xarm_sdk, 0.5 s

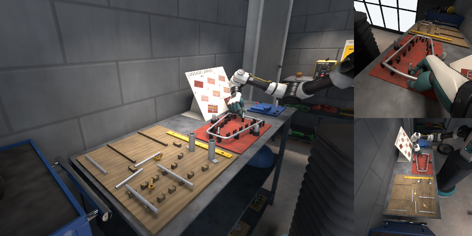R 401 -387 35, -41 30 -86, 49 87 7, 8, tips 15 31 125, 15 63 126, 7 44 70, -10 41 62, -22 40 57. Base. Camera 541 630 393, 21 -91 -36, -98 -22 -2
arm.set_servo_cartesian([400.8, -387.2, 35.1, 175.5, -30.3, 152.8])
arm.set_gripper_position(67)
arm.move_thumb(15.4, 30.7, 124.7)
arm.move_index(15.2, 62.8, 125.9)
arm.move_middle(6.6, 43.9, 69.7)
arm.move_ring(-9.9, 41.0, 62.3)
arm.move_little(-21.8, 39.9, 56.5)
base.move(0.0, 0.0, 0.0)

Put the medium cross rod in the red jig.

arm.set_servo_cartesian([403.1, -389.0, 49.2, 175.5, -30.3, 152.8])
arm.set_gripper_position(56)
arm.move_thumb(15.4, 31.7, 124.7)
arm.move_index(15.6, 62.8, 125.9)
arm.move_middle(5.7, 43.7, 73.7)
arm.move_ring(-9.9, 40.0, 65.8)
arm.move_little(-21.5, 39.7, 58.3)
